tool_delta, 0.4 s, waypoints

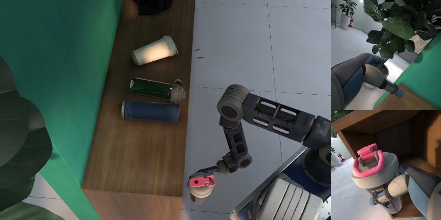R 116 1386 479, -39 37 -84, -91 -1 42, 77, tips 12 -6 104, 17 86 105, 3 82 106, -10 81 102. L -6 986 178, -56 14 82, 83 -1 56, 81, tips 13 10 103, 18 -89 104, 3 -89 105, -11 -90 102. Camera 1845, -1 85 53, 100 2 0

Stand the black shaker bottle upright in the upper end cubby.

R504511504500500500485t500531502i500483503m500492500r500495500 L500500500500500500500
